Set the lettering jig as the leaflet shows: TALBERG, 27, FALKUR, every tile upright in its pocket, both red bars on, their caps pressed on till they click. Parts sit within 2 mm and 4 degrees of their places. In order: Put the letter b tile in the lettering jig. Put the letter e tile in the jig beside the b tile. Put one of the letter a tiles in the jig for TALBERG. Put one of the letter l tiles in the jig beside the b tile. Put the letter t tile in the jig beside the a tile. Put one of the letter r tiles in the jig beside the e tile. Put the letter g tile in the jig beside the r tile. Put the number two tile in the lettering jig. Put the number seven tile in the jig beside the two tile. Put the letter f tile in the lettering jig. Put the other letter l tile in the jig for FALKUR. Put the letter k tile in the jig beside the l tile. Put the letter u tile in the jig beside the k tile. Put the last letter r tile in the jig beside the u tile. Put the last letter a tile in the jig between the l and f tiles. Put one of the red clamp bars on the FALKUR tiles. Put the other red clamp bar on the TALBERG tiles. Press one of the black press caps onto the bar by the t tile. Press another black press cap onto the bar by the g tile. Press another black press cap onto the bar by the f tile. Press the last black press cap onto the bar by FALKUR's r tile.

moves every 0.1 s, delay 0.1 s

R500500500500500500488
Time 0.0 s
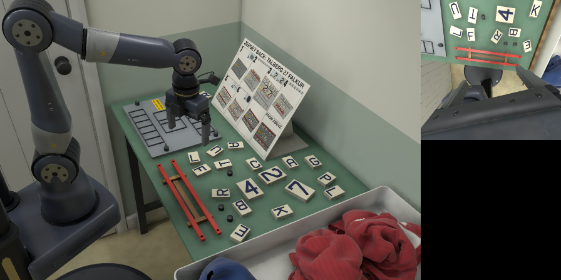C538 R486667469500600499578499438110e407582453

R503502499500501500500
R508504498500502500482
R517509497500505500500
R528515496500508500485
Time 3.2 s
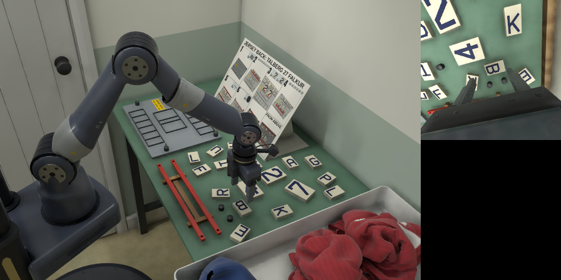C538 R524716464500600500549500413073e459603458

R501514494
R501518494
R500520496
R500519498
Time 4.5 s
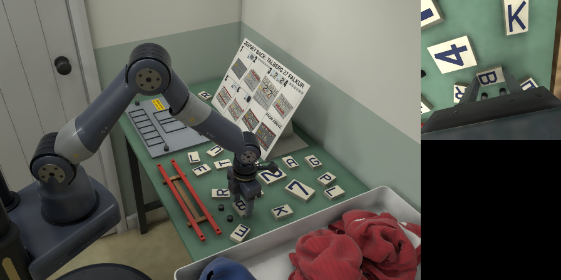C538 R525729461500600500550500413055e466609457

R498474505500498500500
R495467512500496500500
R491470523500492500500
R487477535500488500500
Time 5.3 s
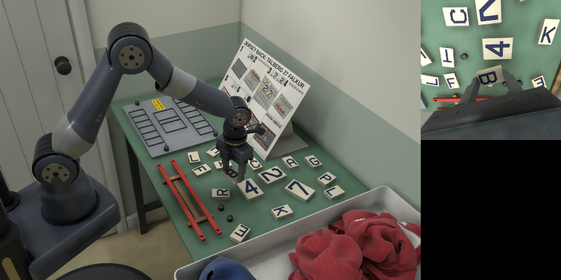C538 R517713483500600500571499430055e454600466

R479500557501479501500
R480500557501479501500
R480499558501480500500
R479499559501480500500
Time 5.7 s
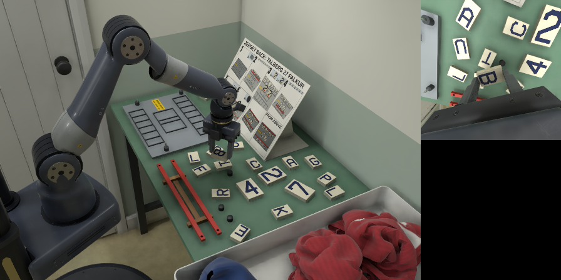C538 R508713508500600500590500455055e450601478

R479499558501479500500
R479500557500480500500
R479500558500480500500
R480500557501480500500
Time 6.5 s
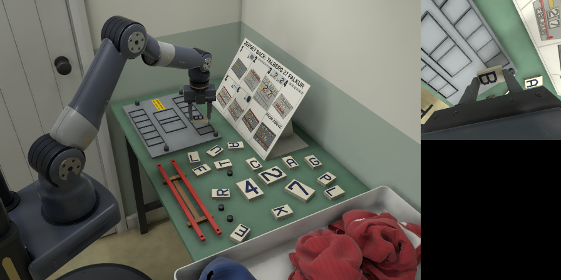C538 R490713560500600500599500517055e443611504

R483499547501483500500
R487500537501487500500
R491502524500491500500
R495505514500495500500
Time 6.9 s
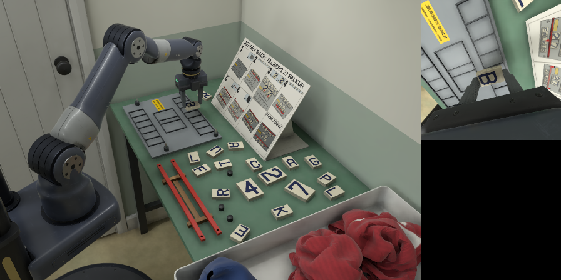C538 R482713581500600500591500542055e440621515

R498506506501498500500
R499506501
hold
hold
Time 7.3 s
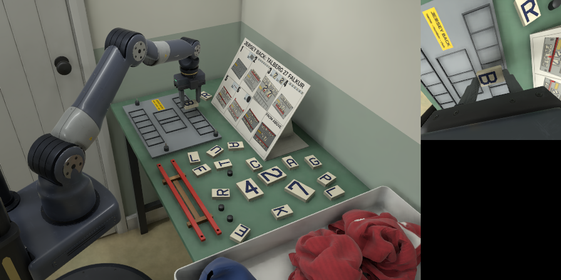C538 R480716586500600500589500546055e439625518

hold
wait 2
R501499498
hold
hold
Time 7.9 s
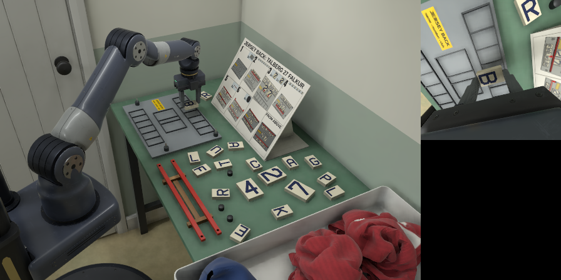C538 R480716585500600500589500546055e440625518

hold
R503503499
R506507500
R505510500
R503510499
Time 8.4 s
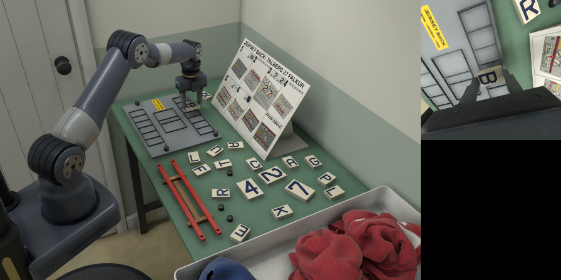C538 R482718586500600500589500546055e441626519

R501506499
R500503499
hold
R500500499
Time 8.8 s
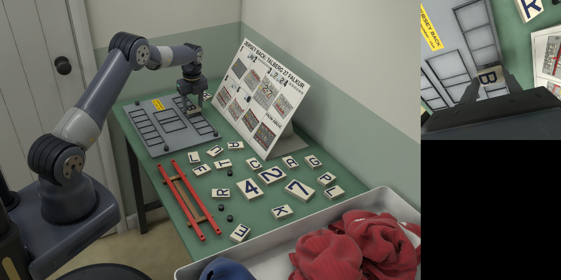C538 R483721586500600500589500546055e441628519

hold
hold
R499503500
R499506500
R499507500
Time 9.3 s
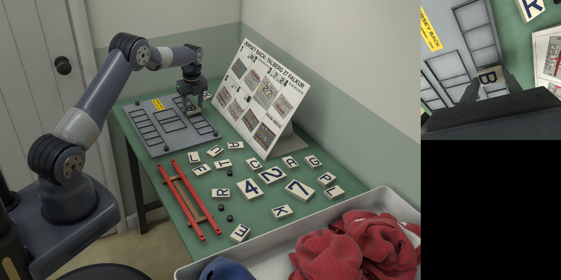C538 R482723586500600500589500546055e441629520

R499506499
R499505499
R500504499
R500503499
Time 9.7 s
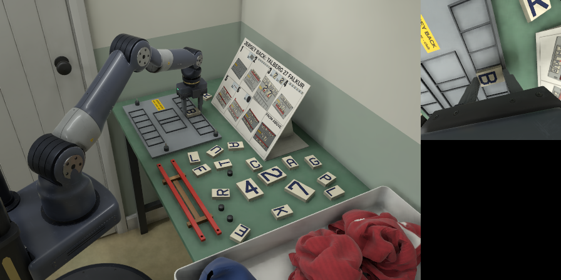C538 R482725586500600500589500546055e442630521

hold
R500502499
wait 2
R500499498
R500496498
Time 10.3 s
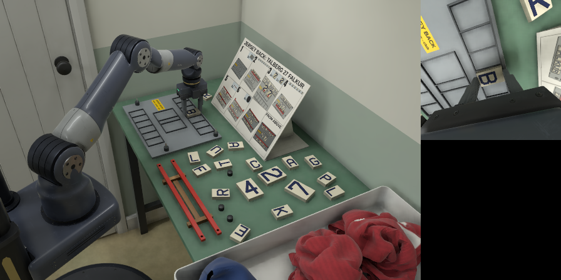C538 R482726586500600500589500546055e442631521

R500497498
R500500499
R500503499
R500503499
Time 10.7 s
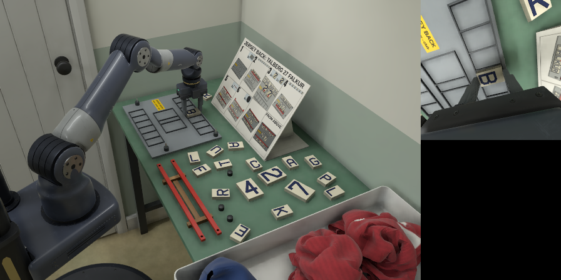C538 R482726586500600500589500546055e442630521

hold
hold
R500499499
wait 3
R500500499500500500514
R500501499500500500509
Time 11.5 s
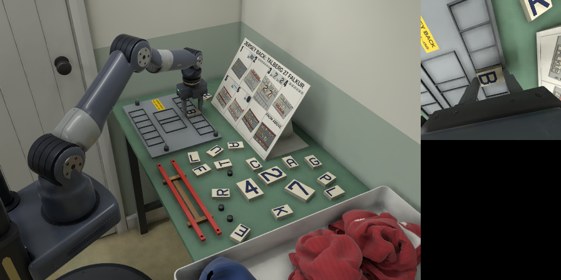C538 R482726586500600500589500546055e442630521

hold
R500500499
hold
hold
R499496499
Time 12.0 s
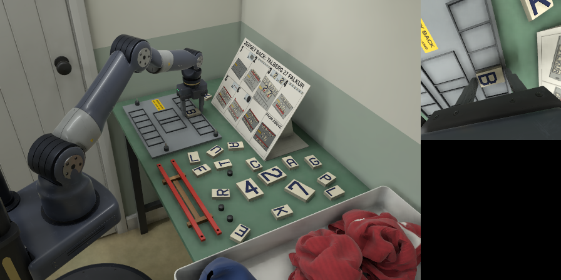C538 R482726586500600500589500546064e442631521

R499490499
R500483497500501500508
R502476492500504500500
R504475484500508500500
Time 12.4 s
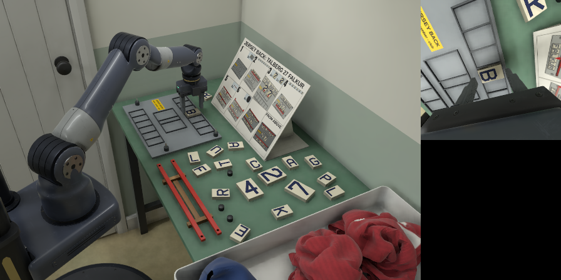C538 R482721585500600500590500545070e441629520

R507483473500513500500
R510492462500519500500
R513496451500524500500
R514498445500527500500
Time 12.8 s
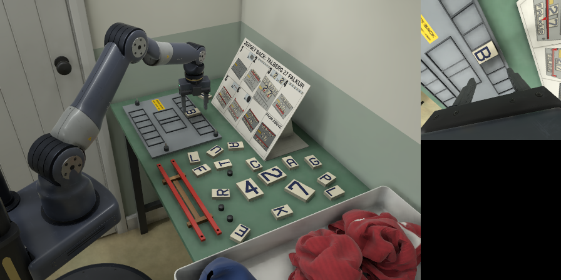C538 R486715572500600500597500522072e442619512

R515499441500530500500
R515499440500530500500
R515499441499529500500
R515499441499529501500
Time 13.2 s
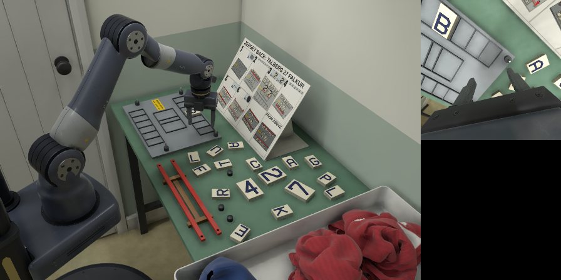C538 R493715546500600501597500478072e444608499

R514499442500529500500
R515499441500530500500
R515500441499530500500
R515500441499529500500
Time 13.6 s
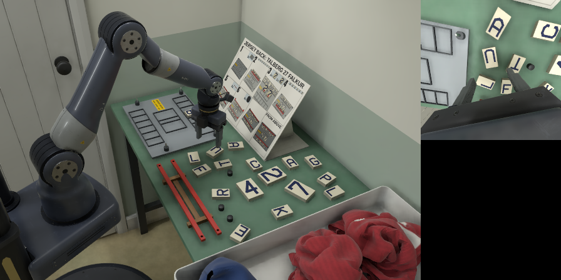C538 R500715521500600501578501437072e446602485

R515499441499529500500
R515499442500529500500
R515499441500530500500
R514500441499530500500
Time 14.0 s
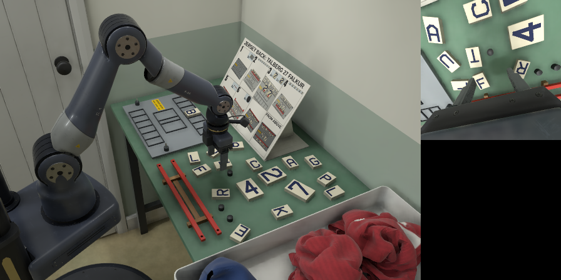C538 R507715495500600501542501409072e449599473

R515500442499529500500
R515500441499529500500
R515499441499529500500
R515499443500529500500
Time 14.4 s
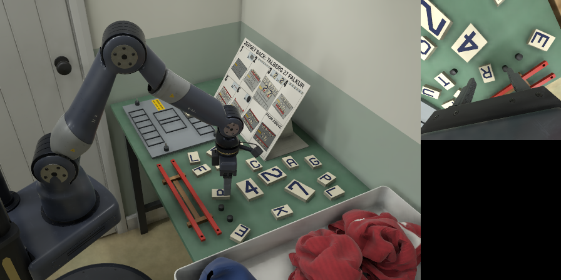C538 R514715469500600500498500400072e452598461

R515500443500529500500
R513500447499527500500
R512500454499523500500
R509502467499517500500
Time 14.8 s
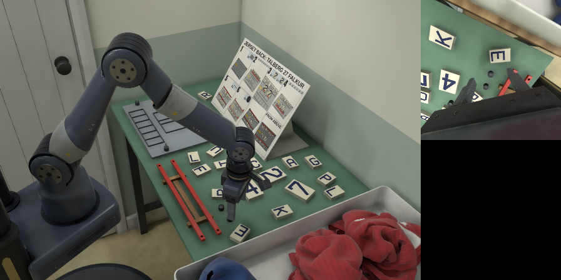C538 R520715445500600501457500410072e456600450

R506506479499511500500
R502509489500505500500
R500509495500502500500
R500505499
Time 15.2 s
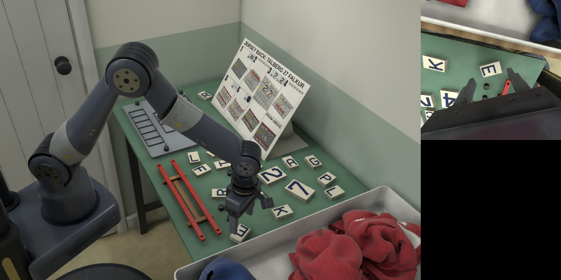C538 R522718436499600501444500417072e459603444

hold
hold
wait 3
R499500501
R499501502
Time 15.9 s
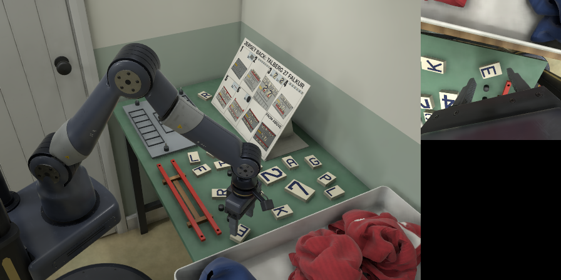C538 R523719436500600500444500417072e460604444

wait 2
R499499500
hold
R499503500
R499509500
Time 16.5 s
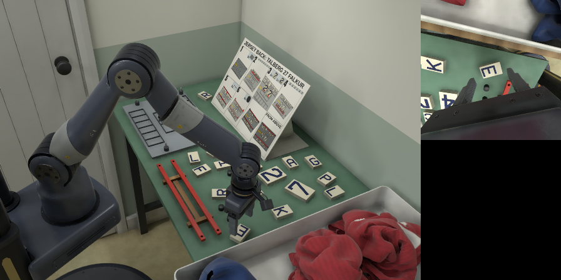C538 R522719437500600500444500417072e460604445

R499514500
R499516500500501499500
R499515500
R499513500500500500492
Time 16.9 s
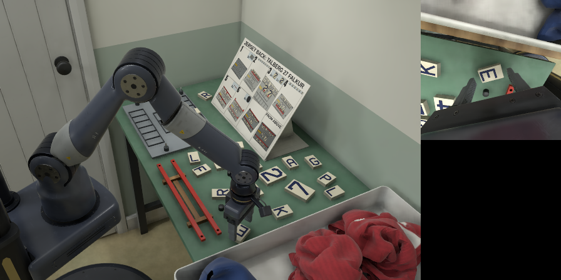C538 R522726437500600500443500418072e463606444

R500509500
R500505500500500500480
hold
R499500500
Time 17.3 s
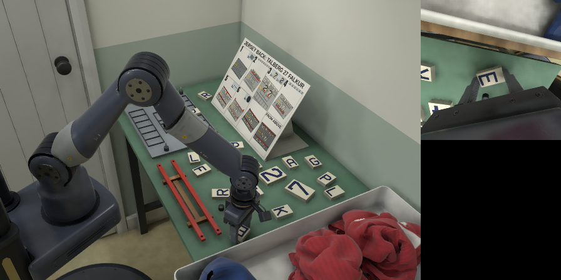C538 R522729437500600500443500418056e465609444

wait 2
R499495501500500500490
R499488501
R499476505500498500500
R497467510500494500500
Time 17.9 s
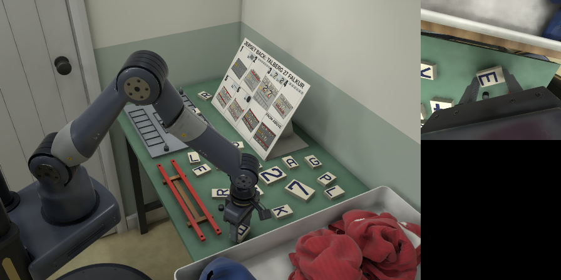C538 R522727437500600500443500418055e464607444

R494468521500488500500
R491477533500483500500
R489487545500476500500
R486495553500471500500
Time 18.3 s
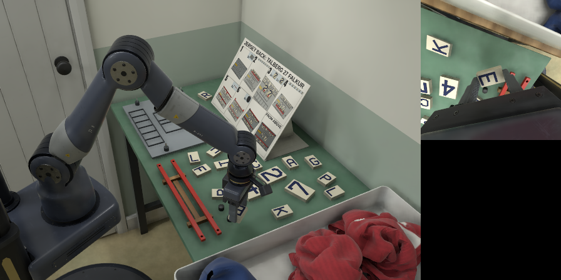C538 R520715446500600500458500409055e456600449

R485498558500469500500
R485499560501468500500
R485500560501467500500
R485500559501468500500
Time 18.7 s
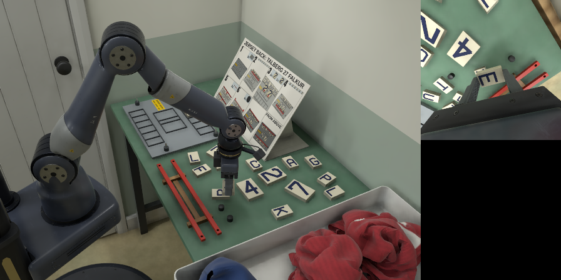C538 R514713471500600499504499400055e452598461

R485499559501469500500
R485499560501468500500
R485500559501468500500
R485500558500468500500
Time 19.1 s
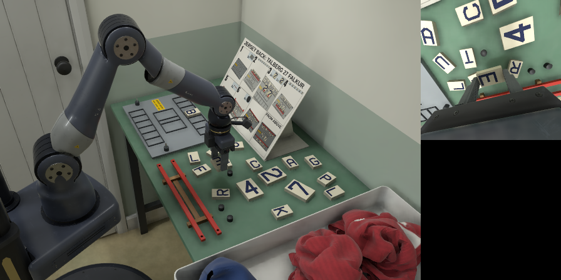C538 R507713497500600500551500414055e449598473

R485499559500468500500
R485499559501468500500
R485500558501468500500
R486500558501468500500
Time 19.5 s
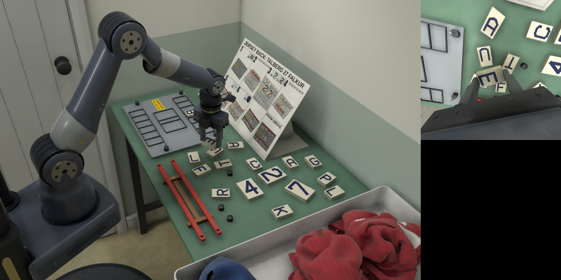C538 R500713524500600499586499449055e446602485

R485500559501468500500
R485499558501469500500
R486499557501469500500
R486500557501469500500
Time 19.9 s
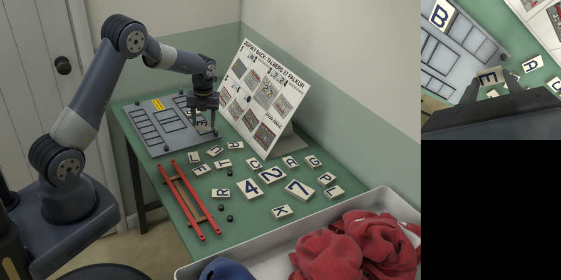C538 R493713550500600500600500496055e444608499

R487503551500472500500
R489507541500477500500
R493512528501484500500
R496516516501491500500
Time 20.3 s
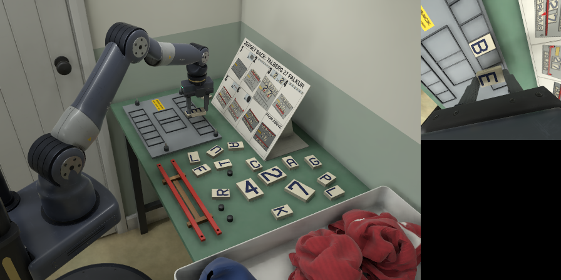C538 R488715572500600499593500537055e443619512

R498514507501496500500
R500509502
R500504499
hold
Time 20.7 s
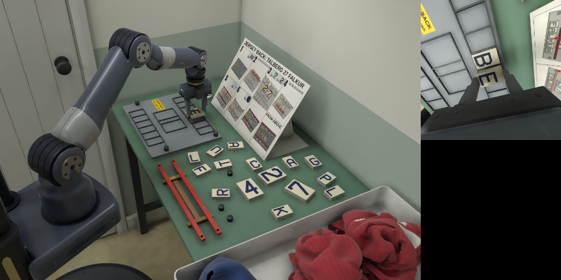C538 R486721577500600500589500545055e443624515

hold
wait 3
R501498498
hold
hold
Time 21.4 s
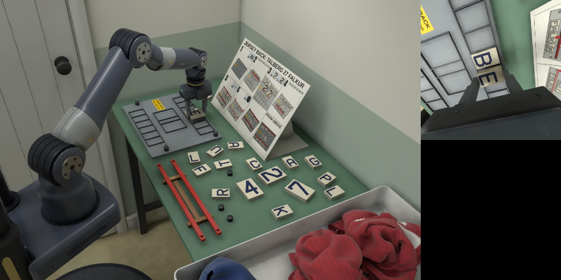C538 R487721577500600500589500545055e443624515

hold
R500503499
R500506499
R500507499
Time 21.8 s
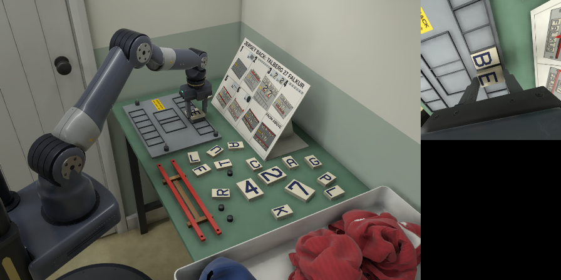C538 R487723577500600500589500545055e444624515

R500506499
R499505499
R499504499
R500503499
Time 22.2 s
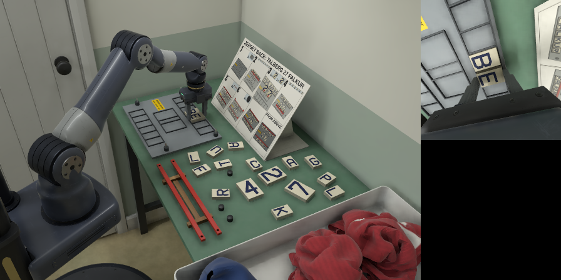C538 R487725577500600500589500545055e444626516

hold
R500500499
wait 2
R500500499500500500515
R500500499500500500509
hold
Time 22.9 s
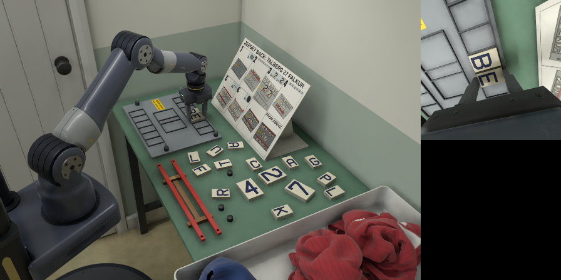C538 R487726577500600500589500545057e444626516

hold
hold
hold
R500495499
R500489499
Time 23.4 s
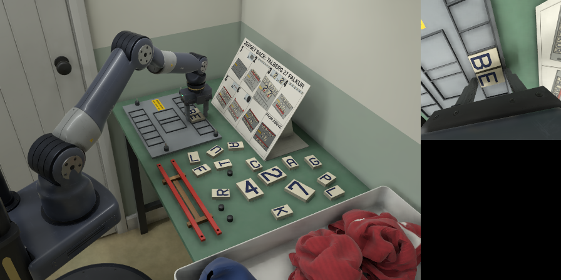C538 R487726577500600500589500545064e444626516

R502481497500501500506
R506474492
R513475484500503500500
R522485474500507500500
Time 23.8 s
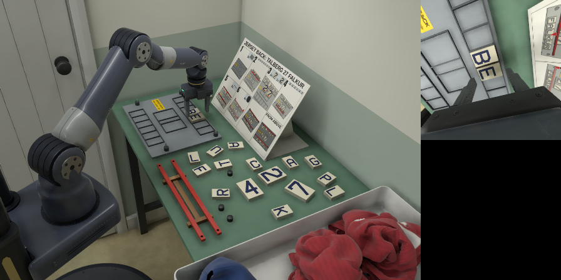C538 R488719576500600500590500544070e444622514

R530494465500509500500
R538498457500511500500
R541499454500512500500
R542499453500512500500
